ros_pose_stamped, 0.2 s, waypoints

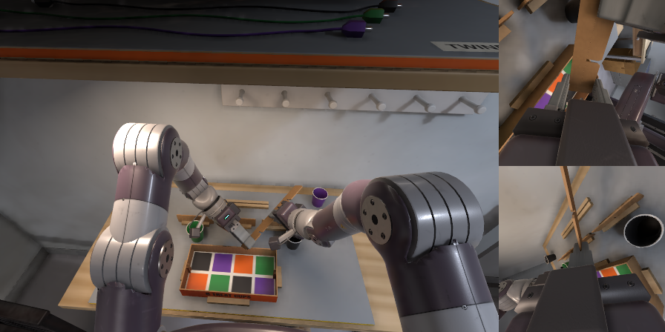R 447 -47 152, 59 42 -69, -33 -66 -68, 2. L 375 36 123, -33 -66 -67, -59 -42 69, 44. Base. Camera 24 5 767, 72 4 -70, 6 -100 0
right_pose: {position: {x: 0.4466, y: -0.0467, z: 0.1517}, orientation: {x: -0.878, y: 0.271, z: -0.238, w: 0.313}}
right_gripper: {position: 0.0021}
left_pose: {position: {x: 0.3746, y: 0.0357, z: 0.1230}, orientation: {x: 0.842, y: -0.359, z: -0.021, w: 0.403}}
left_gripper: {position: 0.0443}
base: {forward: 0.0000, left: 0.0000, turn_left: 0.000}

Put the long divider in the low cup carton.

right_pose: {position: {x: 0.4465, y: -0.0467, z: 0.1516}, orientation: {x: -0.879, y: 0.271, z: -0.240, w: 0.313}}
right_gripper: {position: 0.0004}
left_pose: {position: {x: 0.3746, y: 0.0357, z: 0.1229}, orientation: {x: 0.842, y: -0.360, z: -0.018, w: 0.401}}
left_gripper: {position: 0.0623}
base: {forward: -0.0001, left: -0.0002, turn_left: 0.000}
